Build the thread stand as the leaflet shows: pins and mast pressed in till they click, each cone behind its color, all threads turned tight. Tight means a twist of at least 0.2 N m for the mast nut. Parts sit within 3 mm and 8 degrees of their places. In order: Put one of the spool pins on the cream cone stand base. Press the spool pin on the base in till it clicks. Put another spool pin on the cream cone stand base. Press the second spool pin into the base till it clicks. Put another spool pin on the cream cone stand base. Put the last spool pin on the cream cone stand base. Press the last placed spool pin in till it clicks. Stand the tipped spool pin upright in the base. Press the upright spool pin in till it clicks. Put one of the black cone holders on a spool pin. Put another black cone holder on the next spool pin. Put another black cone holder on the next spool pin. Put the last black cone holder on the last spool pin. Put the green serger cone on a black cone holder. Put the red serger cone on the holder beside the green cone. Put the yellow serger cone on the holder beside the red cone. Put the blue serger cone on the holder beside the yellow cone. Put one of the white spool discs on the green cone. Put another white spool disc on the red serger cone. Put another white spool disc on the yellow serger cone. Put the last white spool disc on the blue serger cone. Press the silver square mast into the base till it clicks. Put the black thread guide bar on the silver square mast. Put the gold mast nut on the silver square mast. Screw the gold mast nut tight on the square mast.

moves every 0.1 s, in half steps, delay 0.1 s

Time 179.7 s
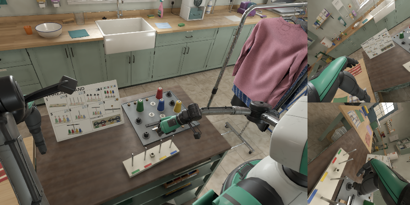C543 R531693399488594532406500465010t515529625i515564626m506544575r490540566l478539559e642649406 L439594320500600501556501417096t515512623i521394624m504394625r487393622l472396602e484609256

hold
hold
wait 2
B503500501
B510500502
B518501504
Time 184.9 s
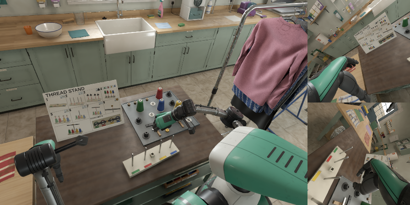C543 R525693404488594532406500465010t515529625i515564626m506544575r490540566l478539559e625680424 L433646326500600500557500418096t515512623i521394624m504394625r487393622l472396602e474666269

Re480526512 L500542500e492548508
Re478526512 L500542500e494546506
Re478526512 L500540500e494544504
R500500500e478526512 L500538500e494542504
Re476526512 L502536500e492542508
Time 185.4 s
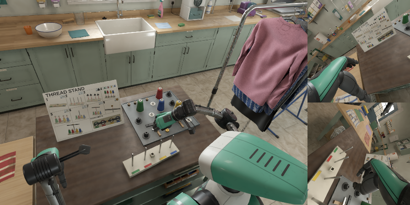C543 R525693404488594532406500465010t515529625i515564626m506544575r490540566l478539559e620687427 L433657326500600500557500418096t515512623i521394624m504394625r487393622l472396602e473678270

Re476526512 L502534500e492542510
Re480520510 L500530500e494536506
R500500500e484516508 L500528498e496530500
Re486514506 L502526498e498526496
Re486514504 L502524498e498524496
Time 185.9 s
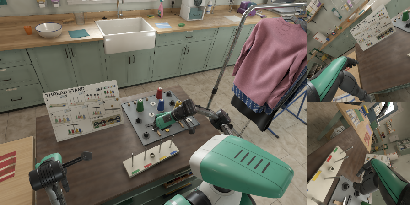C543 R525693405488594532406500465010t515529625i515564626m506544575r490540566l478539559e615693430 L433664326500600500557500418096t515512623i521394624m504394625r487393622l472396602e471688272

Re488512504 L500520500e498520498
R500504500e490512504 L500518500e498518498
Re492510504 L500514500e498516500
L500510500e500512498
L502506498e500508500
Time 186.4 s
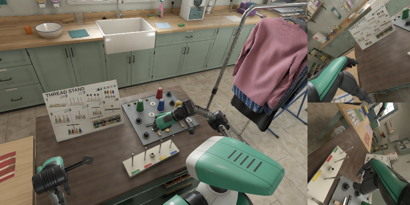C543 R525693404488594532406500465010t515529625i515564626m506544575r490540566l478539559e612696431 L433669326500600500557500418096t515512623i521394624m504394625r487393622l472396602e471693271

L502504498502500500500
hold
L500500500
hold
hold
R492518516490500496500t500499500i500502500
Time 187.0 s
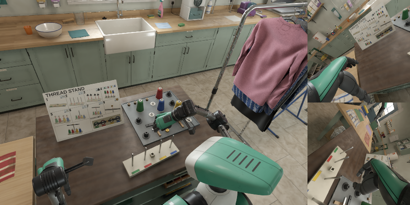C543 R525693404488594532406500465010t515529625i515564626m506544575r490540566l478539559e611696431 L434670325500600501557501418096t515512623i521394624m504394625r487393622l472396602e471694271

R482536532480502492500t500494500i500507500
R474552546470504490500t500489500i500511500
R468558552466504490500
R466562554464504488500i499505500
R468562554464504488500
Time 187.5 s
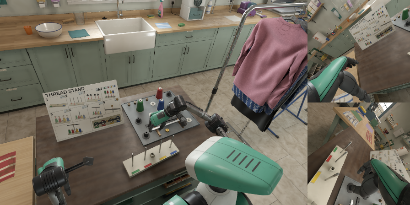C543 R519704413495599511406499467025t515519625i516574626m506544574r490540566l478539559e611703431 L434670325500600501557501418096t515512623i521394624m504394625r487393622l472396602e471694271

R468562554466504488500
R466562556466504490500
R466562556464504490500
R468562554466506490500
R474554544472504490500
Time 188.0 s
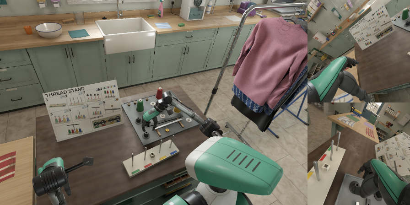C543 R512720426506597478404499471026t515518625i515575626m506544574r490540566l478539559e604711429 L434670325500600501557501418096t515512623i521394624m504394625r487393622l472396602e471694271

R480542534478504492500
R488522518488502496500
hold
hold
hold
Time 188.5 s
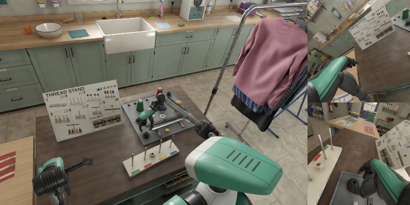C543 R508727431510593465404500473026t515518625i515575626m506544574r490540566l478539559e597712426 L434670325500600501557501418096t515512623i521394624m504394625r487393622l472396602e471694271

hold
hold
R502500502
R502502502
hold
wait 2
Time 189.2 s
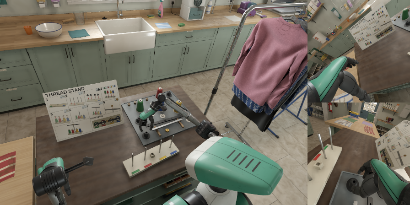C543 R508727431510593466404500473026t515518625i515575626m506544574r490540566l478539559e598712426 L434670325500600501557501418096t515512623i521394624m504394625r487393622l472396602e471694271

R502512496
R504528492
R502540494
R500540498
R500532500
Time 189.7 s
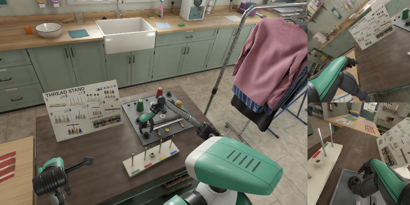C543 R509733430510593466404500473026t515518625i515575626m506544574r490540566l478539559e599715426 L434670325500600501557501418096t515512623i521394624m504394625r487393622l472396602e471694271

R502524500
R502512500
hold
hold
Rt500505500i500496500
Rt500508500i500494500
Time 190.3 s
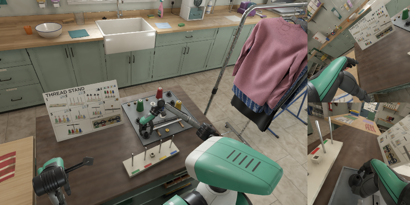C543 R509738430510593466404500473026t515518625i515575626m506544574r490540566l478539559e600718426 L434670325500600501557501418096t515512623i521394624m504394625r487393622l472396602e471694271

Ri500494500
R500500498t500506500i500493500
Rt500505500i500493500
Rt499505500i500493500
Rt500502499i500496499
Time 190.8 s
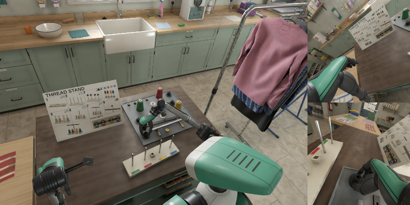C543 R509738430510593466404500473013t515527625i515567626m506543574r490540566l478539559e600718426 L434670325500600501557501418096t515512623i521394624m504394625r487393622l472396602e471694271

Rt500506498i501493498m500500499r500500499
Rt501511497i502489497m500500497r500500497l501501498
Rt501513496i502488496l501501497
R500494500t501514497m500500497r500500497
R500476500t501513497i501488497m500500497r500500497l501500498
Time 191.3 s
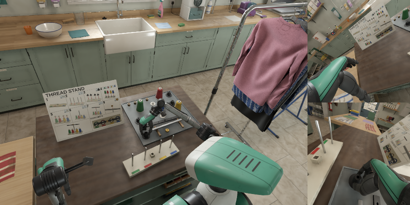C543 R509738430510593466404500473011t515528624i516565626m506544572r490540563l479540557e600718426 L434670325500600501557501418096t515512623i521394624m504394625r487393622l472396602e471694271

R498452496m500500497r500500497l500500498
R492432478m500500497r500500497l500500498e488464502
R484422456500498500500e482462498
R474428434i502487496m500500497r500501497l500501498e476468494
R468436420500496500500e470474488
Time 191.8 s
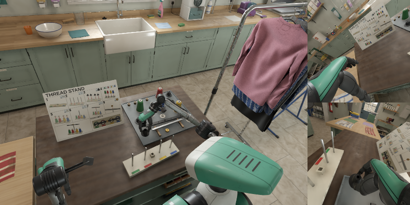C543 R506723425510593466404500472011t515528624i515565626m506544568r490540559l479540554e597712426 L434670325500600501557501418096t515512623i521394624m504394625r487393622l472396602e471694271

R465442414m500500497l500501498e466474484
R465442414500496502500
R465442412500496502500m500501498r499501499l500501499
R465442414500496502500
R465442416
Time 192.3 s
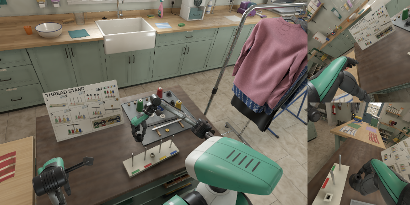C543 R497708403510594467405500469012t515528624i515565626m506544564r490541557l478541552e588705421 L434670325500600501557501418096t515512623i521394624m504394625r487393622l472396602e471694271

R468446422500498500500m500500499r500502499l500500499e466454470
R474458436500496500500e478452476
R482470454e488458484
R492484476e496478494
hold
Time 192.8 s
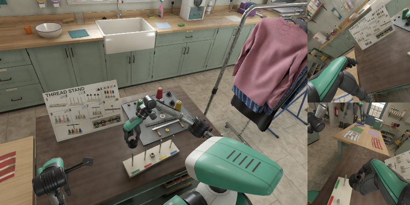C543 R490698386511594467406500467012t515528624i515565626m506545563r490543556l478542551e581694415 L434670325500600501557501418096t515512623i521394624m504394625r487393622l472396602e471694271

hold
hold
hold
hold
R504506478498500500500e506500506
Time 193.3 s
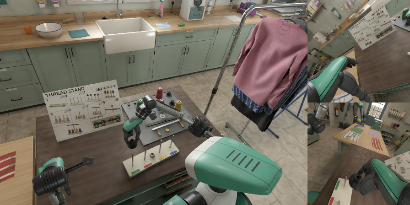C543 R490697386511594467406499467012t515528624i515565626m506545563r490543556l478542551e581693415 L434670325500600501557501418096t515512623i521394624m504394625r487393622l472396602e471694271

R506512458e508500508
R508516448498500498500e510500508
R508514454e504506504
R504514472
R502512490
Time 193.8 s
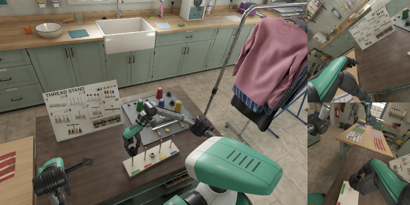C543 R492700376512593466406500467012t515528624i515565626m506545563r490543556l478542551e582693416 L434670325500600501557501418096t515512623i521394624m504394625r487393622l472396602e471694271

R500512500
R500510500
R500514500
R500516500
R502512500
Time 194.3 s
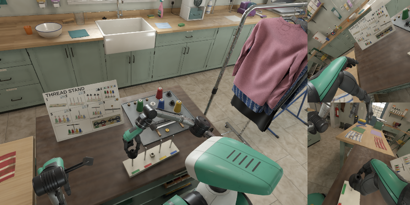C543 R491704376512593466406500467012t515528624i515565626m506545563r490543556l478542551e582696417 L434670325500600501557501418096t515512623i521394624m504394625r487393622l472396602e471694271

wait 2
R500498500
R500502500
R500518500
R500540502
R500562504
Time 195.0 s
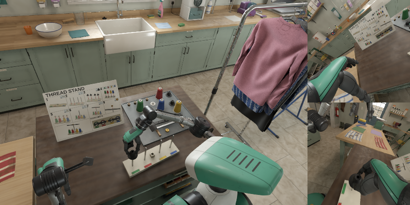C543 R492707376512593466406500467012t515528624i515565626m506545563r490543556l478542551e583697417 L434670325500600501557501418096t515512623i521394624m504394625r487393622l472396602e471694271

R500576504
R500582502e516542512
R500580502e516538510
R500568504
R500552502
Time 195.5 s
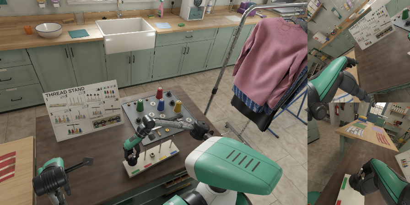C543 R492725377512593466406500467012t515528624i515565626m506545563r490543556l478542551e586708420 L434670325500600501557501418096t515512623i521394624m504394625r487393622l472396602e471694271

R500536502
R500524500
R500512500
hold
hold
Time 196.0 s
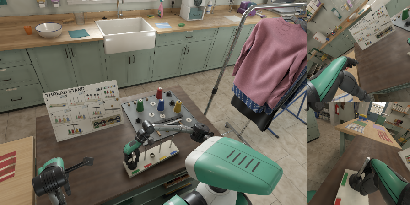C543 R491734377512593466406500467012t515528625i515565626m506545563r490543556l478542551e587713420 L434670325500600501557501418096t515512623i521394624m504394625r487393622l472396602e471694271

Rt501506499i501494499
Rt500499500i500499500
R500498502i500501500
R500494500t500499500i500501500
R500472500t500498500i500502500
R500446500t500497500i500503500
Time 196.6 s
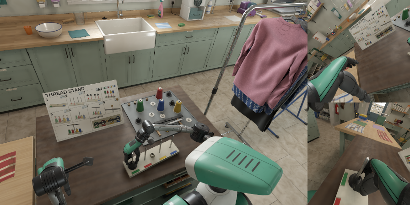C543 R491734377512593466406500467015t516526625i515567626m506545563r490543556l478542551e587712420 L434670325500600501557501418096t515512623i521394624m504394625r487393622l472396602e471694271

R502416498t500492500i500508500m500499504r500498504l501499503
R502398498t499493500m500498507r500499503l500499503e486442494
R502386498m500498507r500498507l501498506e484434488
R500384500t500499500m500500506r500500504l500499504e480432482
R500382500m500501505r500500504l500500502e484430478
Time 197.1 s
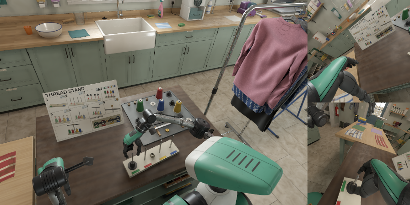C543 R491710377511593466406499467025t515518625i515575626m506542570r490541561l478540555e584701418 L434670325500600501557501418096t515512623i521394624m504394625r487393622l472396602e471694271

R502390506500502500500r500500502l500500502e492424480
R504406530500512500500r500500502l501499503e508428490
R504434562500524500500e522450504
R507478588500534500500r500499501
R507520600500538500500r500499501
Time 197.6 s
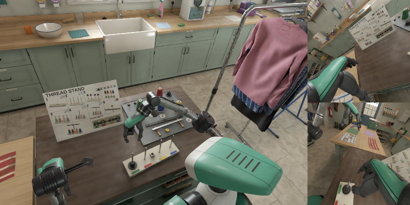C543 R492687385508593465402499478026t515518625i515575626m506543574r490541565l479539559e584684415 L434670325500600501557501418096t515512623i521394624m504394625r487393622l472396602e471694271

R507544606498540500500
R507550604500540500500r500500501
R507550602500540500500
R507550602500538500500
R507550604500538500500
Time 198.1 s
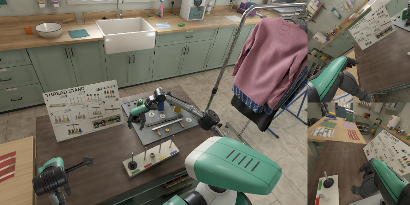C543 R493698412495593464401500513026t515518625i515575626m506543574r490540566l479539560e595689424 L434670325500600501557501418096t515512623i521394624m504394625r487393622l472396602e470694272

R507548604502540500500
R507550602502540498500
R507548602500540500500
R507550604500540500500
R507550602500540500500
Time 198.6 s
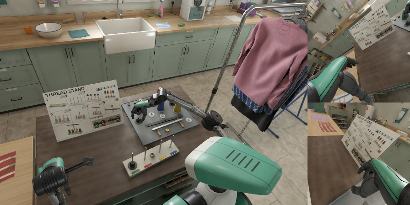C543 R494711439483593468412500547026t515518625i515575626m506543574r490540566l479539560e602695428 L434670325500600501557501418096t515512623i521394624m504394625r487393622l472396602e470694272

R507554596500538500500
R505558586502534500500e504512502
R502554558502524500500
R502546528502512500500
R502532508
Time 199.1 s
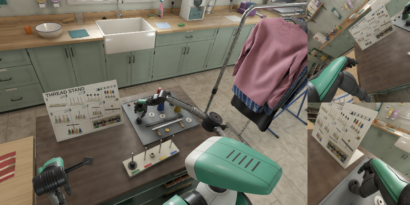C543 R495724459475593474427500568026t515518625i515575626m506543574r490540566l479539560e604698429 L434670325500600501557501418096t515512623i521394624m504394625r487393622l472396602e471694271

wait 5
R500498500
hold
R500498498
R500498498
hold
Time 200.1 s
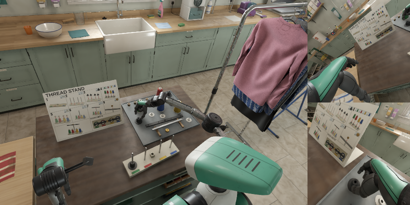C543 R495728460475593475428500569026t515518625i515575626m506543574r490540566l479539560e604700430 L434670325500600501557501418096t515512623i521394624m504394625r487393622l472396602e471694271

R500500500
R500514500
R502528500
R502538500
R500538502
R500532500
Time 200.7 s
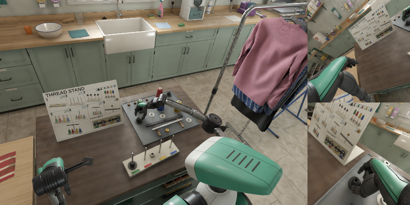C543 R495732461475593475428500569026t515518625i515575626m506543574r490540566l479539560e605703430 L434670325500600501557501418096t515512623i521394624m504394625r487393622l472396602e471694271

R500522500
R500510498
hold
hold
hold
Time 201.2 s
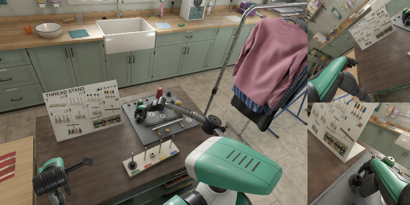C543 R495738460475593475428500569026t515518625i515575626m506543574r490540566l479539560e606705430 L434670325500600501557501418096t515512623i521394624m504394625r487393622l472396602e471694271

Rt500506500i500493500
hold
Rt500506499i500492499
Rt499505499i500492499
Rt499505500
Rt500503500i500498500
